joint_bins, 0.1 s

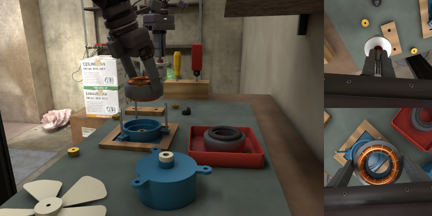R joints 71 33 -94 100 -58 -23 101, 482 -31 1020, 23 25 -94, 73 -68 0, 91. L joints 94 51 -112 104 -71 -2 117, 458 245 1060, 0 0 -100, -41 -91 0, 9. Torso joints 930. Base. Camera 656 -604 1131, -22 93 -29, 98 22 -3

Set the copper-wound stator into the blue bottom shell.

126 123 126 127 131 128 123 188 128 128 128 128 128 128 128 0 128 128 128 128
